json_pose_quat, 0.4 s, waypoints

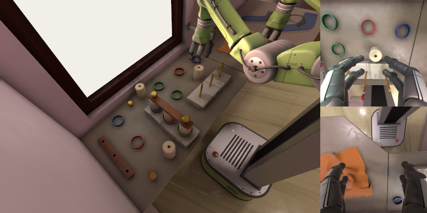R 233 -202 138, 0 0 -100, 0 100 0, 126, tips 18 -74 147, 18 74 147, -18 74 147, -18 -74 147. L 423 59 137, 0 0 -100, 0 -100 0, 44, tips 18 30 146, 18 -30 146, -18 -30 146, -18 30 146. Base. Camera 111 602 603, 45 -37 -81, -72 -69 -9
{"right": {"position": [0.233, -0.202, 0.138], "rotation": [0.001, 0.000, -1.000, 0.000], "gripper": 0.126, "thumb": [0.018, -0.074, 0.147], "index": [0.018, 0.074, 0.147], "middle": [-0.018, 0.074, 0.147], "ring": [-0.018, -0.074, 0.147]}, "left": {"position": [0.423, 0.059, 0.137], "rotation": [0.001, -1.000, 0.000, 0.000], "gripper": 0.044, "thumb": [0.018, 0.030, 0.146], "index": [0.018, -0.030, 0.146], "middle": [-0.018, -0.030, 0.146], "ring": [-0.018, 0.030, 0.146]}, "base": [0.000, 0.000, 0.000]}

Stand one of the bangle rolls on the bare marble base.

{"right": {"position": [0.232, -0.202, 0.138]}, "left": {"position": [0.420, 0.051, 0.100], "rotation": [-0.001, -1.000, 0.000, -0.002]}}
